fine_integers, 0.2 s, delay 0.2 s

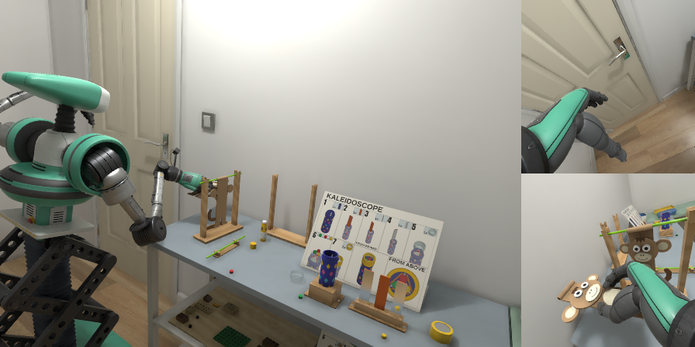R 586 -191 173, 84 -3 -55, 3 -100 10, 33, tips 16 23 123, 22 65 123, 6 78 126, -10 43 56, -21 41 51. L 381 462 380, 0 0 -100, -100 0 0, 96, tips 15 12 123, 21 -106 124, 4 -106 125, -13 -107 122, -28 -104 102. Base. Camera -552 -1209 677, 81 52 -27, 56 -83 8
58623,-19128,17324,26984,1044,14594,3347,1608,2309,12350,2231,6483,12318,569,7828,12628,-973,4334,5618,-2145,4143,5088,38064,46161,37972,22206,-22217,10,9600,1503,1199,12308,2111,-10566,12423,400,-10620,12530,-1255,-10690,12154,-2815,-10437,10222,0,0,0

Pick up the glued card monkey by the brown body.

59427,-20398,9177,27393,813,13025,1852,1656,3899,11933,2310,6495,12390,559,6403,12218,-985,4353,5601,-2111,4145,5081,38068,46169,37963,22209,-22213,3,9600,1502,1199,12308,2111,-10566,12423,400,-10620,12530,-1255,-10691,12154,-2816,-10437,10222,-14,-5,-4
